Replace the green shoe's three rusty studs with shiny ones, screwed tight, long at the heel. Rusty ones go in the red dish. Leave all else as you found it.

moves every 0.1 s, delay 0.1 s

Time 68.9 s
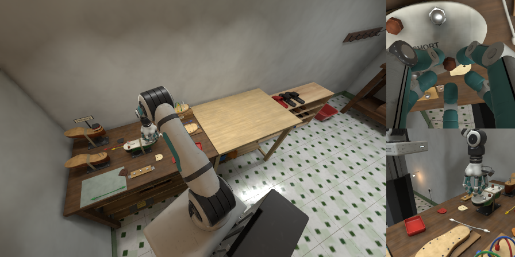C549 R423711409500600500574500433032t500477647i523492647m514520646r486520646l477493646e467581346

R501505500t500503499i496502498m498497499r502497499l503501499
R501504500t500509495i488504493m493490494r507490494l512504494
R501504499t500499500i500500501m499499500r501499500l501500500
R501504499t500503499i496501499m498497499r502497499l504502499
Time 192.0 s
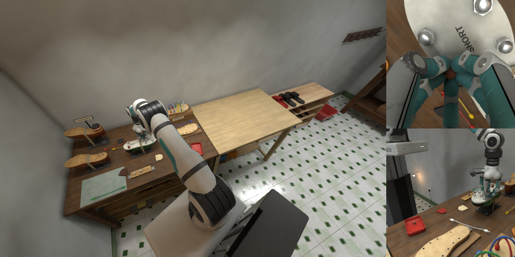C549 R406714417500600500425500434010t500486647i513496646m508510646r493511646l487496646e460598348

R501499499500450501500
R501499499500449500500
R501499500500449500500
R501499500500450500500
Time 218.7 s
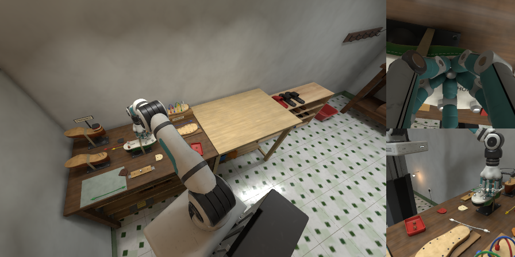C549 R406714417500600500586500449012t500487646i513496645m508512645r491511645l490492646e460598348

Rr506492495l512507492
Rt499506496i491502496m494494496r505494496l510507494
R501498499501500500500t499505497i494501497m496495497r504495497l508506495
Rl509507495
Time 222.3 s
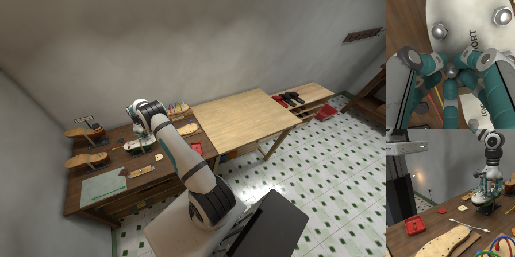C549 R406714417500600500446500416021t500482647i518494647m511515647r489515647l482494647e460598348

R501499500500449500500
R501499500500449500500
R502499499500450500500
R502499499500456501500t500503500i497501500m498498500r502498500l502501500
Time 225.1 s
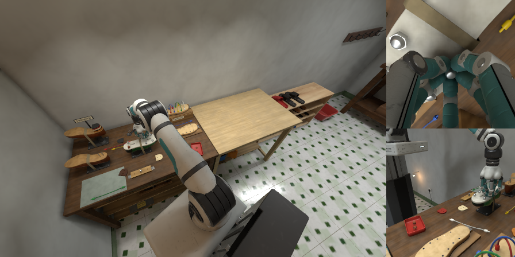C549 R406714417500600500511500599011t500487646i513495647m509511647r492511646l488495646e460598348

R501499500500550500500t500509496i489507493m494489493r506490494l511502494
R501499499500551500500m491490493r507491494
R501499499500551500500m488493493r509491493l512503493
R501499500500551500500t500507496i490505494m491495495r507492494l510502494
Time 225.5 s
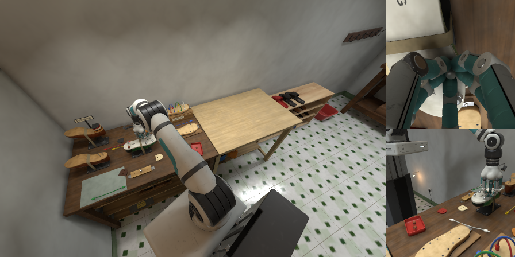C549 R406714417500600500577500563011t500487647i513496647m511508646r491511647l488495646e460598348

R501499500500551500500t500508495i488505493m490493494r508490493l512502493
R501499500500551500500t500509495i487506492m490492493r509489492l513503492
R502499499500551500500i486506492m490491493r510489492
R502499499500551500500t500509495i487507492
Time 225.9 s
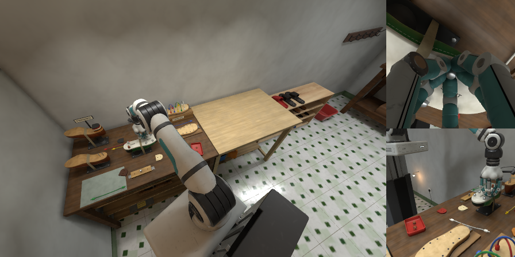C549 R406714417500600500600500490011t500488646i513495646m511508646r491511647l488495646e460598348

R502499499500551500500
R502499499500543500500
R501499499500523500500
hold
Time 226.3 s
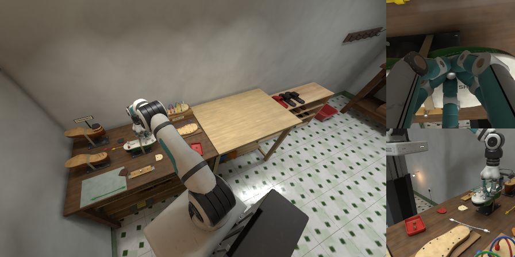C549 R406714417500600500577500437011t500488646i513495646m511508646r491511647l488495646e460598348

Rt500508496i489507494m492492494r509490493l511503494
Rt500506496i492506495m493493495r507492494l509503495
Rt500504498i495504497m496496497r504495497l505502497
Rt500501500i499500500m499500500r501499500l501500500
R502499499500499501500t500499500i500499500m500501500r500501500l500499500
Ri500499500m500501500l500499500
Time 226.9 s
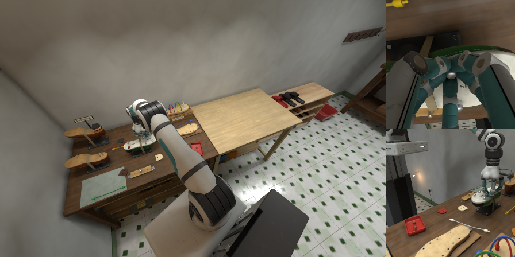C549 R406714417500600500577500437012t500486647i513495647m513508647r491511647l487495647e460598348

R501499499500492500500t500499499i501500499r500501499l499500499
R501499499500472500500i501500499m500502499l499500499
R501499500500455500500t500497499i503499499m502504499r498503499l496500499
R501498500500450500500t500497500i504499500m502503500r498503500l497499500
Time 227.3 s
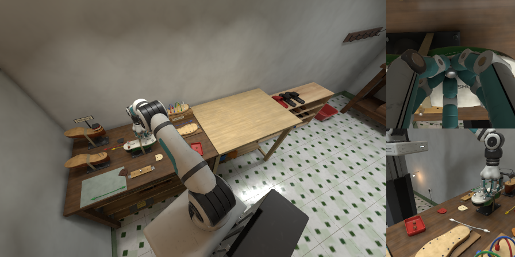C549 R406714417500600500592500462015t500485646i515495647m513510646r490512646l486494646e460598348

R501498500500450500500i503499500
R501499500500449500500m499502501
R501499500500449500500m498502500l499500500
R501499499500450501500i500501500m497502500r501500500
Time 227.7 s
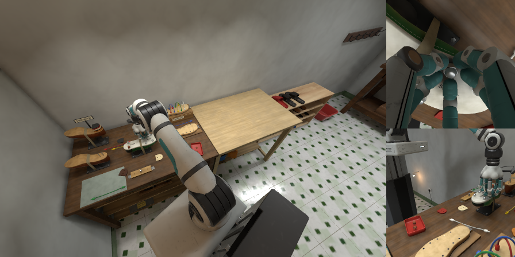C549 R406714417501600500593500538021t500482646i518494646m514513646r488515646l484494646e460598348

R501499499500450501500
R502499500500449500500
R501499500500449500500m499501500
R501499500500449500500
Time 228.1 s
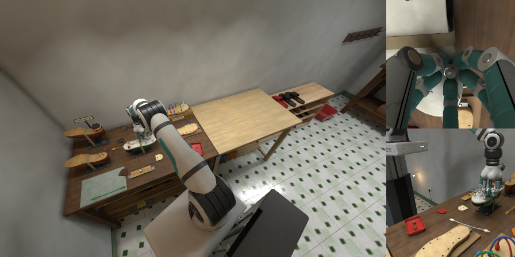C549 R406714417500600500539500592020t500482646i518494646m511514646r489515646l483494646e460598348

R501498500500449500500
R501498499500450500500
R501499499500450500500
R501499500500449500500
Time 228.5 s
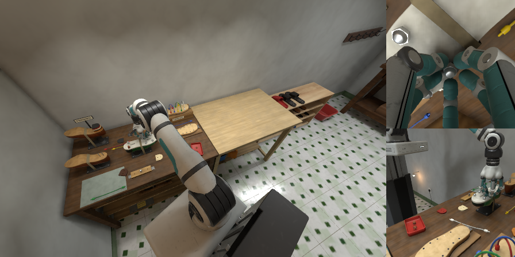C549 R406714417500600500464500593020t500482646i518495646m511515646r489515646l483494646e460597348

R501499500500449500500
R502499499500450500500
R502499499500450500500
R501499500500449500500
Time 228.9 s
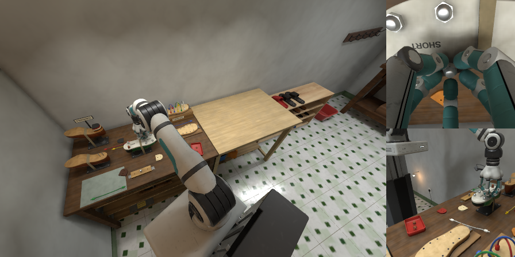C549 R406714417500600500409500541020t500482646i518495646m511515646r489515646l483494646e460597348

R501499500500449500500
R501499499500449500500
R501499499500449500500
R501499500500450500500
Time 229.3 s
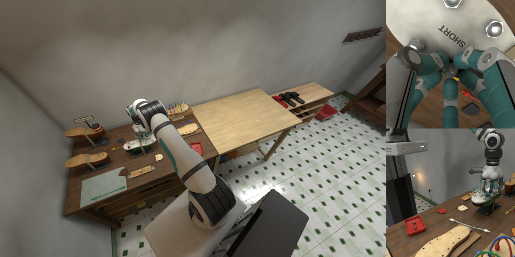C549 R406714417500600500406500465020t500482646i518495646m511515646r489515646l483494646e460598348

R501499500500450500500
R501499499500449500500
R501499499500449500500
R501499500500449500500
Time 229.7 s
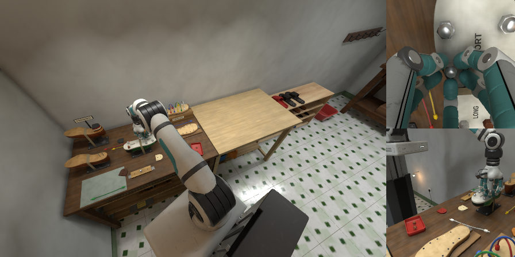C549 R406714417500600500458500409020t500482646i518495646m511515646r489515646l483494646e460598348

R502499500500450501500
R502499499500450501500
R501499499500459500500t500503500i498500500m499498500r501498500l502501500
R501499500500480500500t500505500i496501500m498496500r502497500l503502500
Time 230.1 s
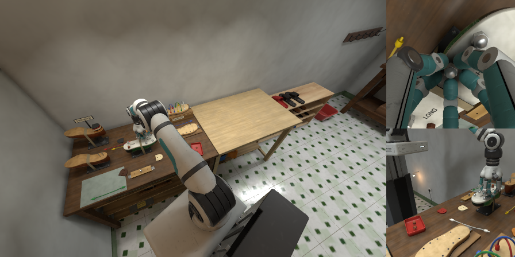C549 R406714417500600500532500405020t500482646i518495646m511515646r489515646l483494646e460598348

Ri496501500r503496500
Rt500499500i496501500m497496500r503496500l504502500
R501500499500510500500t500499500i495501500m497496500r501500500l504501500
R501500499500530500500i497501500m500501500r500500499l499500500
